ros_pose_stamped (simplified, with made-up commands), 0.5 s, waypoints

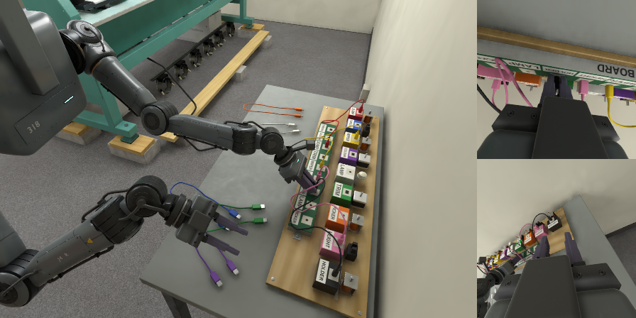R 660 -200 199, 89 0 -45, -22 -88 -43, 33. L 824 120 55, 71 -10 -69, 14 99 0, 12. Base. Camera 739 -495 734, -18 70 -69, 97 24 0
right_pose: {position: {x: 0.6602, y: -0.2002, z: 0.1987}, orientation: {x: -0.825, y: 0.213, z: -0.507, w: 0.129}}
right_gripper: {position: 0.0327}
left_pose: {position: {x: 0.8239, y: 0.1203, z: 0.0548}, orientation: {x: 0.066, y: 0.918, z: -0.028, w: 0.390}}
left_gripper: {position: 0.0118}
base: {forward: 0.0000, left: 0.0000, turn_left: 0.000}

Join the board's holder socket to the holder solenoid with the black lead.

right_pose: {position: {x: 0.6581, y: -0.2000, z: 0.1984}, orientation: {x: -0.826, y: 0.213, z: -0.507, w: 0.129}}
left_pose: {position: {x: 0.8237, y: 0.1211, z: 0.0579}, orientation: {x: 0.064, y: 0.920, z: -0.028, w: 0.385}}
left_gripper: {position: 0.0000}
base: {forward: -0.0001, left: 0.0000, turn_left: 0.000}
